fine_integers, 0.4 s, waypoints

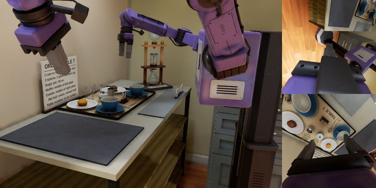R 515 -414 297, 6 5 -100, -58 82 0, 94. L 458 481 368, -7 -53 -85, -22 -82 53, 0. Base. Camera 201 1000 464, 15 -95 -26, -99 -16 2
51497,-41352,29659,-9289,29241,380,9356,45755,48101,36778,25588,-3140,-34,0,0,0,0

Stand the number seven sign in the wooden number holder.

51047,-39390,39309,-3758,30525,-343,9356,45746,48113,36821,25661,-3197,30,31,0,-1,1
